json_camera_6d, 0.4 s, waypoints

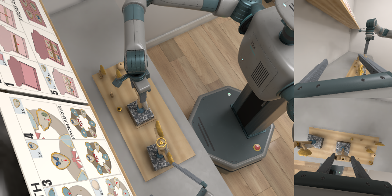R -35 -22 1262, 1 39 92, -46 -81 35, 65. L 61 296 1086, -79 -53 31, 58 -81 8, 128. Base. Camera 1404, -1 -39 -92
{"right": {"position": [-0.035, -0.022, 1.262], "rotation": [-0.887, 0.429, -0.173, -0.462, -0.815, 0.350], "gripper": 0.065}, "left": {"position": [0.061, 0.296, 1.086], "rotation": [-0.210, -0.247, -0.946, 0.579, -0.811, 0.083], "gripper": 0.128}, "base": [0.000, 0.000, 0.000]}

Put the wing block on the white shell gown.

{"right": {"position": [-0.034, -0.008, 1.292], "rotation": [-0.887, 0.426, -0.180, -0.462, -0.815, 0.350], "gripper": 0.055}, "left": {"position": [0.061, 0.296, 1.086], "rotation": [-0.210, -0.247, -0.946, 0.579, -0.811, 0.083], "gripper": 0.128}, "base": [0.000, 0.000, 0.000]}
